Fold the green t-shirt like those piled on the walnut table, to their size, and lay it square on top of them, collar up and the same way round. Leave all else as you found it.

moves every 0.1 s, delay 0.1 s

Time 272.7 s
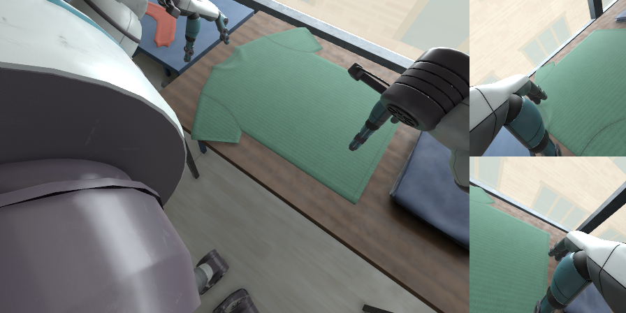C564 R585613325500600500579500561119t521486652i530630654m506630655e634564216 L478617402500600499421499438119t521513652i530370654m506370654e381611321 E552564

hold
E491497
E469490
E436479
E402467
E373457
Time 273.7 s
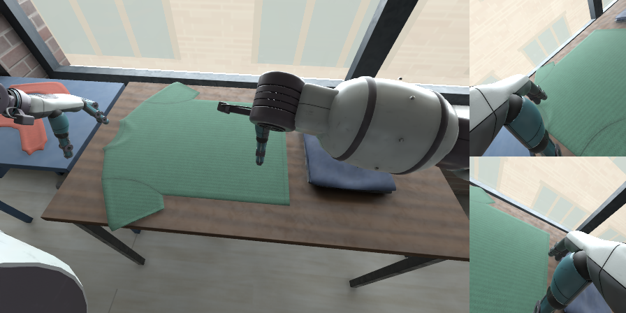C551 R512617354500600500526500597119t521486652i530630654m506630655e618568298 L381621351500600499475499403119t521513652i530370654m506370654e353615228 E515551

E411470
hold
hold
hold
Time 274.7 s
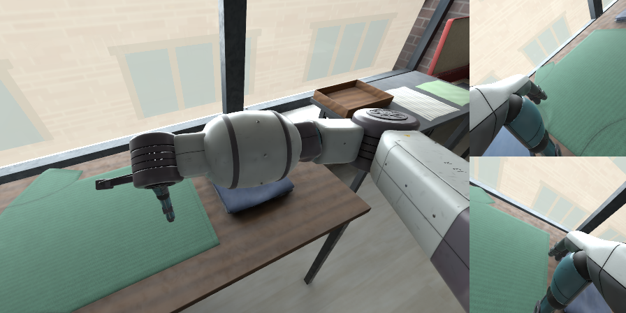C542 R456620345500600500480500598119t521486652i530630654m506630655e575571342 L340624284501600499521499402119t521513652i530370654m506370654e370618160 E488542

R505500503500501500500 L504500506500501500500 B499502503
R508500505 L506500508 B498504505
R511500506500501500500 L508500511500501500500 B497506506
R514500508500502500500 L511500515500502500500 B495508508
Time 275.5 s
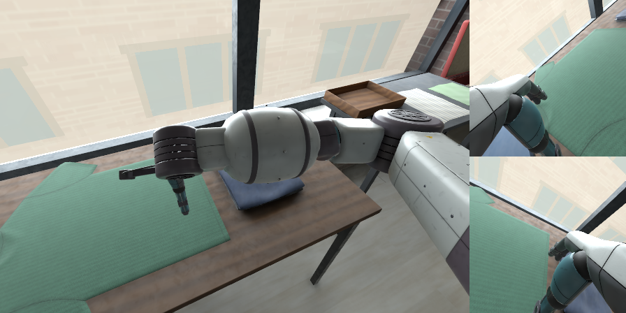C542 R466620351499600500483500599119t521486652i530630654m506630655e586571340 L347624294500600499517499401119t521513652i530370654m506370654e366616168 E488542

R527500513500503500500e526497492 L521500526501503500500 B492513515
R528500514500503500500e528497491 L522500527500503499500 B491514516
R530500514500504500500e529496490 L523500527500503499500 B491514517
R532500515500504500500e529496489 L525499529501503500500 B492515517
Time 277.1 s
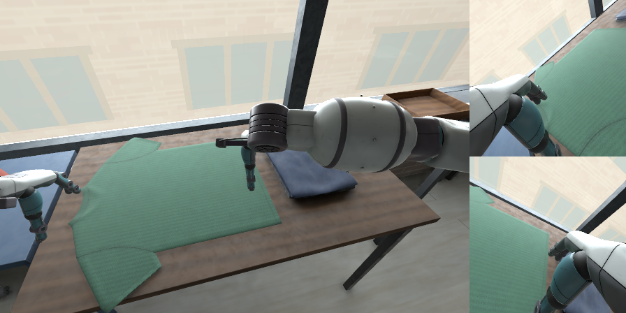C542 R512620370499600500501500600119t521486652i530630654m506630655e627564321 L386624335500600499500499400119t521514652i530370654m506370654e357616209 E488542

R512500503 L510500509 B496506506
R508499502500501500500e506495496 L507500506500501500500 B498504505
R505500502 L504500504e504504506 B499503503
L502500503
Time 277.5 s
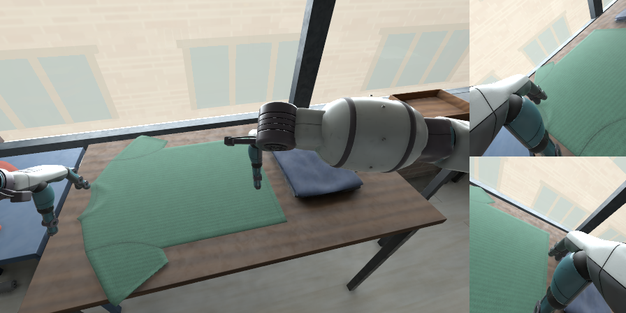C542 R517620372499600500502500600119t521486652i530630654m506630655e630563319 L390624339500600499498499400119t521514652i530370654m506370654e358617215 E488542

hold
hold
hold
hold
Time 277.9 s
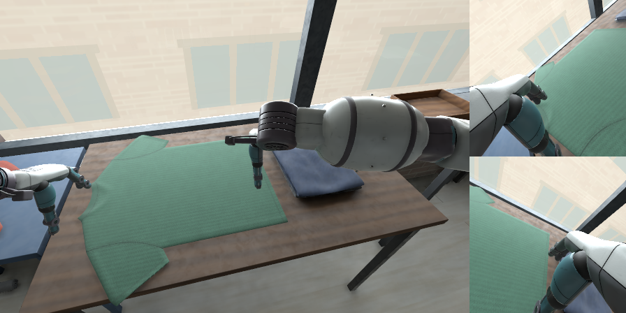C542 R517620372499600500502500600119t521486652i530630654m506630655e630563318 L390624339500600499498499400119t521514652i530370654m506370654e359618215 E488542

hold
hold
E508498
E522494
E531491
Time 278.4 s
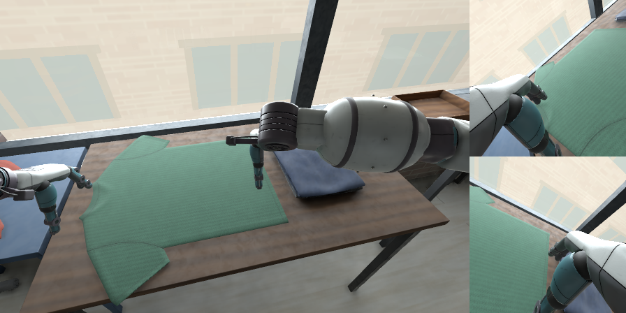C542 R519620372499600500504500600119t521486652i530630654m506630655e631563316 L391624340500600499497499400119t521514652i530370654m506370654e359618216 E489542

E527492
hold
hold
hold
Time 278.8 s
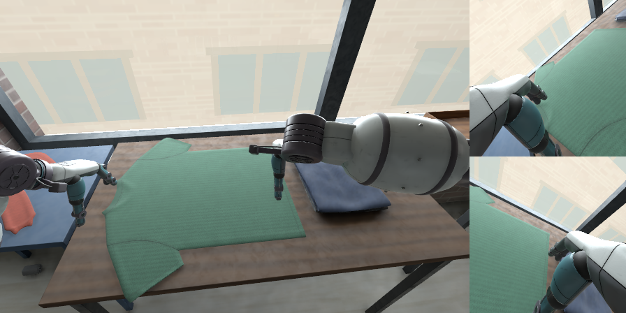C540 R533621369499600500514500599119t521486652i530630654m506630655e640563302 L403625350500600499486499401119t521514652i530370654m506370654e358619231 E495540

hold
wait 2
R502501498500499500500t500501500i500499500m500499500 L503500497500499500500t500499500i500501500m500501500
R504503497t500503501i500498501 L505501493t500497501i500502501
R506505495500498500500t500512503i500492502m500495500 L508501489500498500500t500488503i500508502m500505500
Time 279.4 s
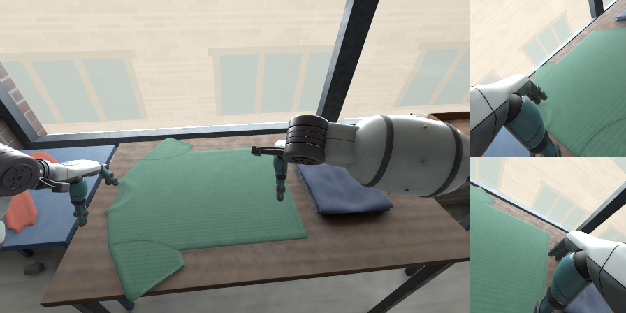C540 R535621368500600500514500599119t521487652i530629654m506630654e640563301 L405625350500600499487499401119t521513652i530371654m506370654e358619231 E495540

R506505494500497500500t500505501i500496501m500497500 L509501488500498500500t500495501i500504501m500503500
R507506493500497500500t500504500i500495500m500495500 L510502487500498500500t500496500i500505500m500505500
R508507493500497500500t500501499i500497499m500495500 L510504486500497500500t499500500i500501500m500501500
R509509493500497500500t500502500i500497500m500495500 L511505485500497500500t500490502i500507501m500505500
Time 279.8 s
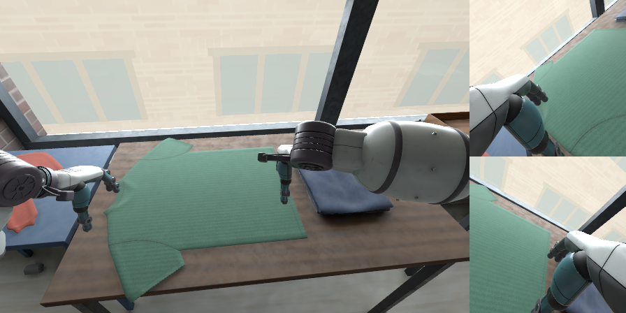C540 R537623366500600500510500599109t521494653i530622655m506625654e643564298 L408626345500600499489499401109t522506654i530378655m506375654e358620228 E495540

R509509493500497500500t500503500i500497500m500495500 L512506484500497500500t500498500i500501500m500502500
R509511492500497500500t500504500i500497500m500495500 L513507484500497500500t500499499i500503499m500505500
R509511492500496500500t500506501i500496500m500499500 L513508483500497500500t500503498i500501499m500505500
R509513492500496500500t500515501i500490501m500495500 L513510483500497500500t500499499i500503499m500505500
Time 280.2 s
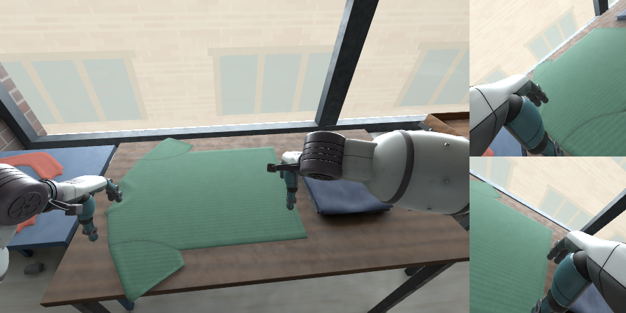C540 R541628362500600500505500600098t522499654i530617655m506619654e648564292 L414629338500600500495500400101t521503653i530382655m506380654e360623222 E495540

R510513492500496500500t500501500i500498500m500497500 L512511483500497500500t500496500i500505500m500505500
R509515492500497500500t500500499i500497500m500495500 L512513483500497500500t500495500i500505500m500505500
R509515493500497500500t500498499i500499499m500495500 L512513484500497500500t500495500i500506500m500505500
R508516494500497500500m500495500 L512514484499497500500t500495500i500505500m500505500
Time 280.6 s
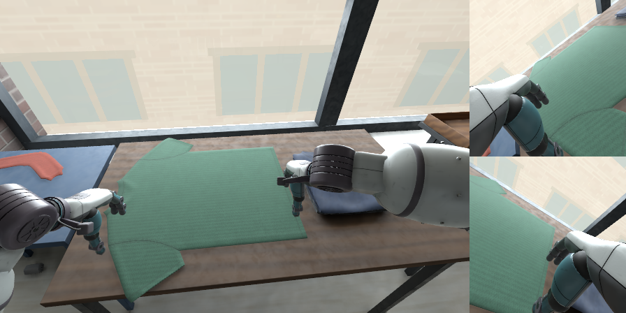C540 R545633359500600500500500600090t521503654i530613655m506615654e651565288 L418633331500600500499500400092t521499653i530387655m506385654e362626217 E495540

R507516494500497500500t500504500i500496500m500495500e506499491 L511514485500497500500t500495500i500505500m500505500
R507517494500498500500t500504500i500495500m500495500 L510516486500497500500t500495500i500504500m500505500
R506516495500498500500t500504500i500495500m500495500 L510516487500498500500t500496500i500505500m500505500
R506517495500498500500t500504500i500495500m500495500 L509515488499498500500t500496500i500504500m500505500
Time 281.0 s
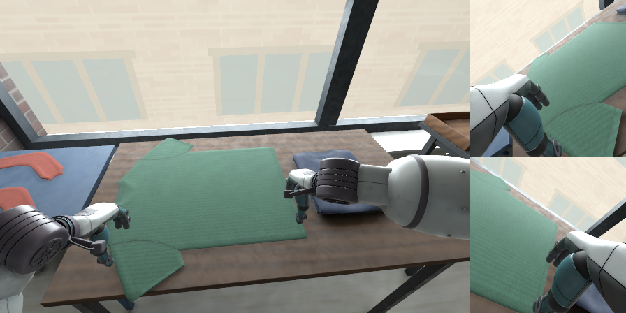C540 R548640357500600500496500600081t522507653i530607655m506608654e653565284 L422639325500600500503500400080t521493653i530393654m506391654e365629210 E495540

R505516497500498501500t500504500i500495500m500495500 L508515488499498500500t500496500i500504500m500505500
R505516497500498500500t500504500m500495500 L507515490500498501500t500496500i500504500m500505500
R504515497500498500500t500504500i500495500m500495500 L507517491500498500500t500496500i500505500m500505500
R503515497t500504500i500496500m500495500 L505517492500498500500t500496500i500504500m500505500
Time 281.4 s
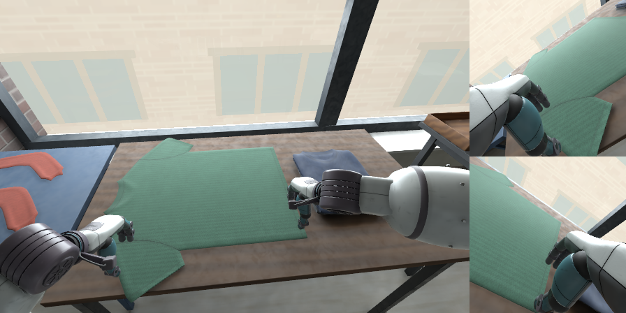C540 R550646355500600500493500600070t522511653i530602655m506602654e655567281 L426645321500600500506500400070t521488653i530398654m506397654e368631205 E495540

R503515498500499500500t500504500i500495500m500495500 L504517493t500496500i500505500m500505500
R502514498500499500500t500504500i500496500m500496500 L504515494t500496500i500504500m500505500
R502513499t500504500i500495500m500495500 L503515495500499500500t500496500i500505500m500505500
R502511499t500504500i500496500 L503513496t500496500i500504500m500504500
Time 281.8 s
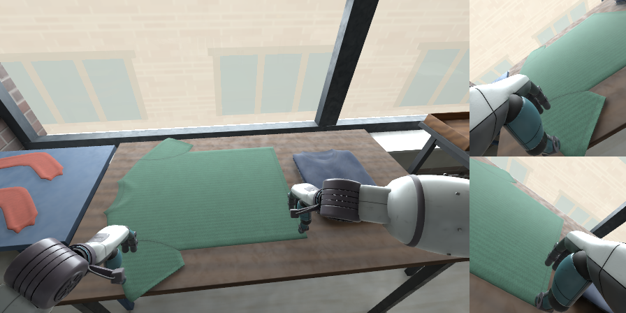C540 R551652354500600500492500600060t522516653i530597655m506597655e655569279 L427652318500600500508500400060t522484653i530403654m506403654e371633200 E495540

R501509499500499500500t500504500 L503511496t500496500
Rt500504500 Lt500496500
R500502500t500501500i500499500m500499500 Lt500498500i500502500m500501500
Rt500506499i500495499m500497499 Lt500493499i500506499m500503499
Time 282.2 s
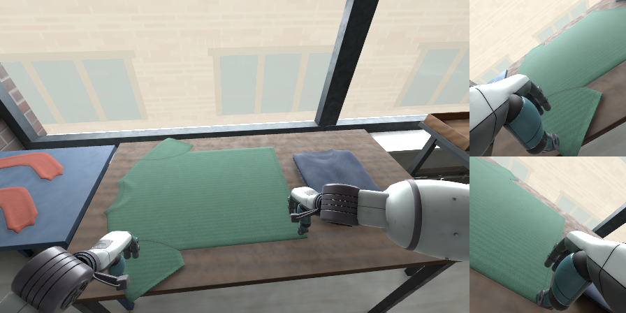C540 R551655354500600500491500600053t522520653i530593655m506594654e655571279 L428655317500600500508500400052t522479653i530407654m506406654e372634197 E495540

Rt500502500i501500500m500499500 Lt500498500i501500500m499500500
Ri500501500 L500501500i500498500m500499500
R500502500e500498502 L500503500
R500505500m500501500e500499502 L501505501
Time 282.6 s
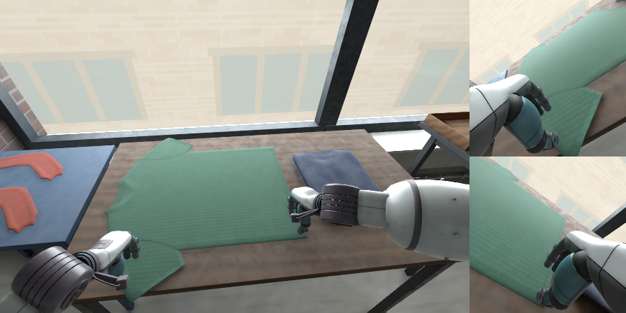C540 R551655354500600500491500600049t522523653i530593654m506592654e655570279 L428655317500600500508500400049t521477653i530408654m506407654e372634197 E495540

R501508501e499501501 L501508501
R501509502 L501509501
R501510502 L502511500
R501511501500501501500 L502511500500499500500
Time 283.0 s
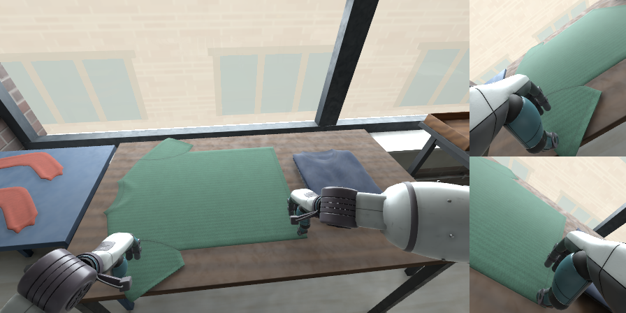C540 R551659355500600500491500600050t522523653i530593654m506593654e655571280 L429659317500600500508500400050t521477653i530407654m506406654e373635196 E495540

R501509501 L501508501
R501506501501500500500 L501506501
R500503501 L501504500
hold
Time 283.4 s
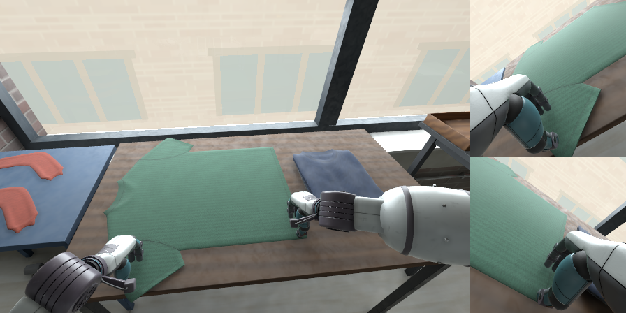C540 R552662355500600500491500600050t522523653i530593654m506593654e654572279 L429662317500600500509500400050t521477653i530407654m506406654e375636195 E495540

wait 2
L500501500
R500502500 L500502500
R500503500 L500503500
R500504500 L500503500
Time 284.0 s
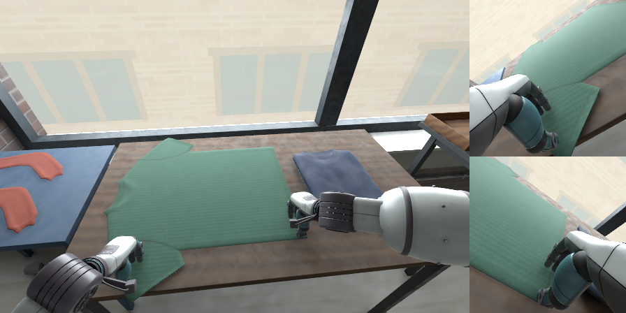C540 R552662355500600500491500600050t522523653i530593654m506593654e654573280 L429663317500600500509500400050t521477653i530407654m506406654e375636194 E495540

R500503500 L500503500
R500504500 L500503500
R500503500 L500503501
R500504500 L500503500
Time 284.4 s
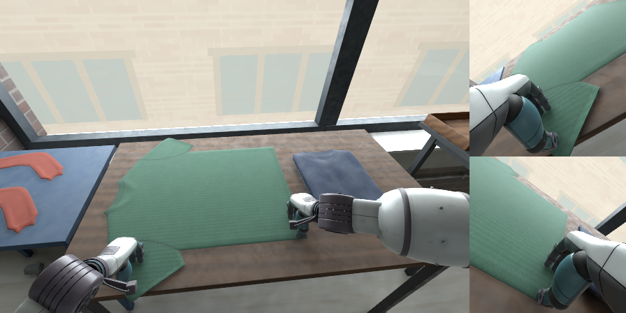C540 R552664355500600500491500600050t522523653i530593654m506593654e654573280 L429664317500600500509500400050t521477653i530407654m506406654e375636194 E495540

L500503500
hold
L500503501
Rm499500501
Li501500501m499501501
hold
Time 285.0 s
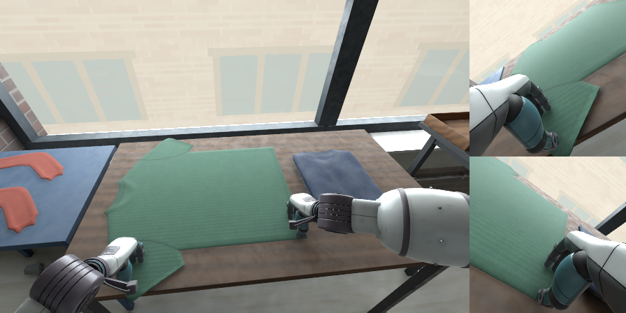C540 R551664356500600501491499600050t521522653i530593654m505593654e653574280 L429664318500600500509500400050t521477653i530407655m506407654e375636194 E495540

Rt500501500 L500503501t500498500i500503500m500503500
R501504502t500508499i500496500m500498500 L500503502t500492499i500505499
R501503503t501517497i500490498m501495498 L500503503t501482497i500511498m500505498
R500503503t502527494i500484497m501492498 L500503503t502473494i500516497m500508498
R500503503t502526493i500483496m500490498 L500502503t502475494i500516497m500509498
R500502502t502518495i500487497m500491499 L500502503t502483495i500513497m500508499
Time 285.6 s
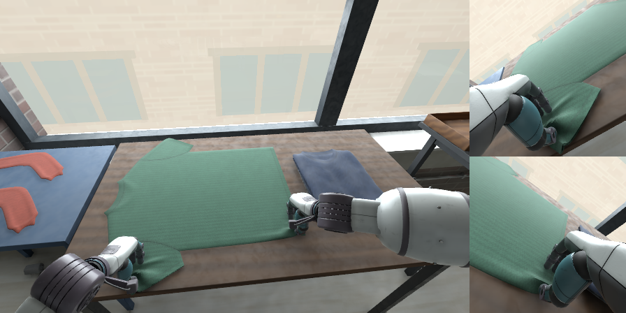C540 R552664356500600501491499600029t522537651i530584653m506588653e653574280 L429664318500600500509500400027t522462651i530416653m506412653e376636195 E495540

R500501502t501510497i500490498m500493499 L499501503t501490497i500510497m500507499
R500502502t500504500m500495500 L499501502t500497500i500505499m500505500
R500502503t500506499i500493499m500495500 L499502502t500497500i500505499m500504500
R500502503t500505499 L500502503t500498501i500504500m500503501
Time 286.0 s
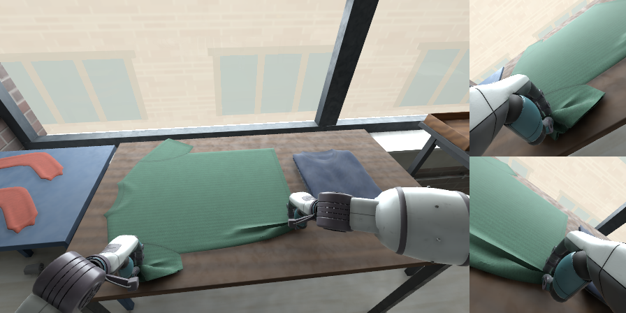C540 R552665357500600501491499600004t523552647i530574651m506578651e653574281 L429665319500600500509500400002t524447647i530427651m506422652e376637196 E495540

R500503503t501508498i500492498m500495500 L500502503t500495499i499506499m500504500
R500503503t500506498i500493498 L500503503t500496499
R500503503t501511497i500490498m500496500 L499503503t500492498i500508498m500504500
R500504503m500496500 L499503504t501493499i500507499
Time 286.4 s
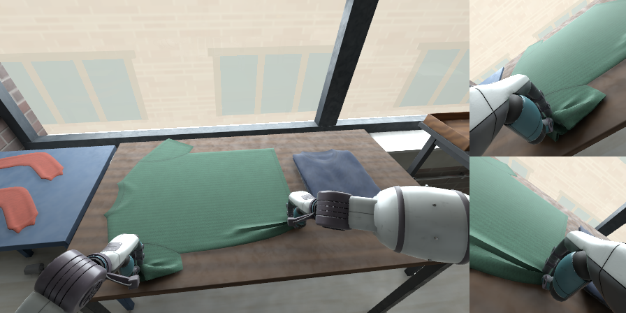C540 R551665359500600501491499600001t523552648i530572652m506574652e653574281 L429665321500600500509500400000t523448648i529429652m506426652e376637197 E495540

R500503503t501513496i499489497 L499503504t501488496i500510497m500504499
R500504503t501515495i499488496m500495499 L499503504t502485495i499511497m500505499
R500504504t501516494i499487495m500495498 L499504504t502484494i500512496m500505499
R500503504i500486495m500495498 L499503504
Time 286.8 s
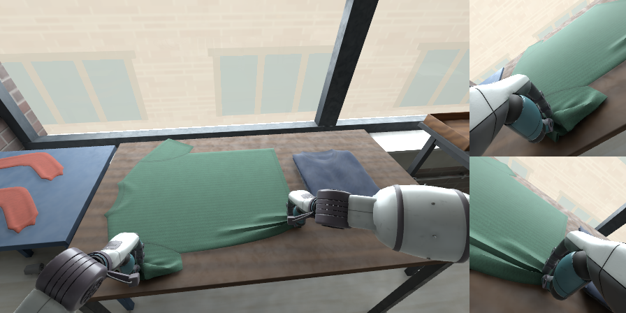C540 R551664360500600501491499600000t523552649i529571653m506571652e652574282 L429665322500600500509500400000t522448650i530430652m506430651e376637198 E495540

R500503504t502517494 L500503504t502483493i500514495m500503499
R500504504 L500503504
R500503503m501495499 L500503503t502483493m500503499
Rt502517493i499485495 Lt502482493i499514495
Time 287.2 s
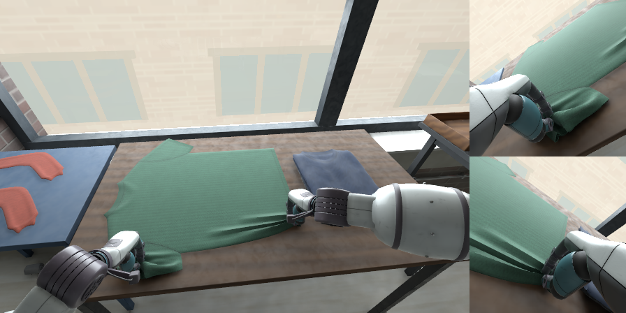C540 R551664361500600501491499600000t523552650i530571653m506570652e652574282 L429664323500600500509500400000t523448650i530430653m506433651e376638199 E495540

Rt502518493m500494498
Li499515495
Ri500484494m500494498 Lm501503499
Rt502519492 Lt502481492i499515494
Li499515494
Rt502520492i499484494m500494497 Lt502480492m500503499
hold
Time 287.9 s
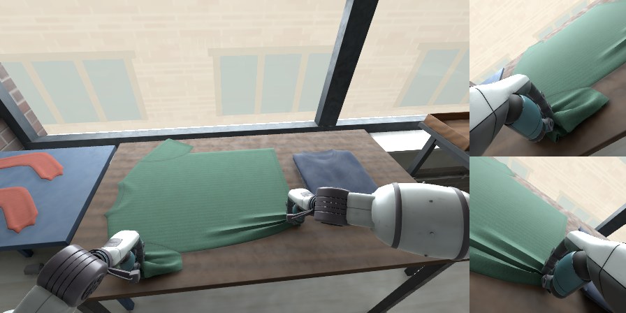C540 R551664361500600501491499600000t523552651i530570654m506569653e652574282 L429664323500600500509500400000t522448651i530431654m506434652e376638199 E495540

hold
R500501501498500500500 L500498502499500501500i499516494m500504499
R500499502497500500500i499483493m501493497 L499491502498500501500
R500497502497500499500 L499485503497500500500m500504498
R500496502497500499500 L500481504497500500500t502479491m500504498
R500495502497500500500t502521491 L500479505497500500500i499517493
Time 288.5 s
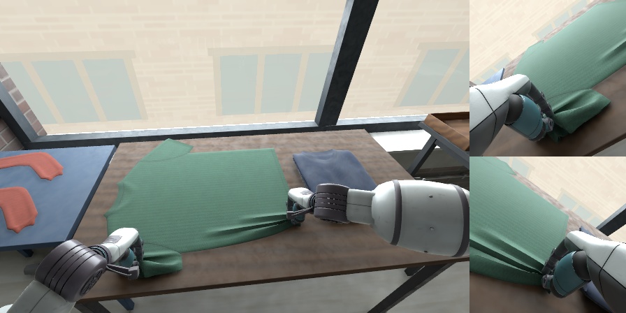C540 R551663361500600498491502600000t522551651i529570654m506568653e652574283 L429661323500600498509498400000t522448651i531431654m506434652e375637202 E495540

R501494503496500500500 L499477507496500500500
R501493503496500500500 L498476510496500500500
R500493504496500500500 L498475513495500499500
R499494505496500500500 L498475517495500499500
